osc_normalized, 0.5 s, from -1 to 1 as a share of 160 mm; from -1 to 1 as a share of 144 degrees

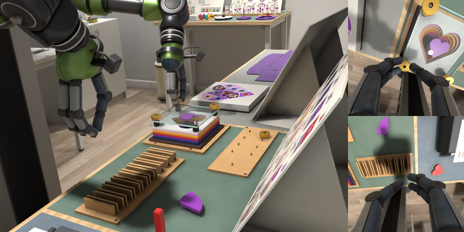R 407 -176 172, 0 0 -100, -1 -100 0, 7, tips 0 -13 145, 12 11 146, -12 11 146. L 345 226 82, -1 4 -100, 26 -96 -4, 14, tips 0 15 145, 12 -15 147, -12 -16 146. Base. Camera 850 -637 414, -48 80 -36, 87 49 -8

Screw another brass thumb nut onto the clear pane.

[0.002, 0.001, -0.001, 0.000, 0.000, 0.000, 0.89, 0.000, 0.000, 0.000, 0.000, 0.000, 0.000, 0.000, 0.000, 0.000, -0.033, 0.012, -0.001, 0.017, -0.022, -0.424, 1.00, 0.000, 0.000, 0.000, 0.000, 0.000, 0.000, 0.000, 0.000, 0.000, 0.000, 0.000, 0.000]
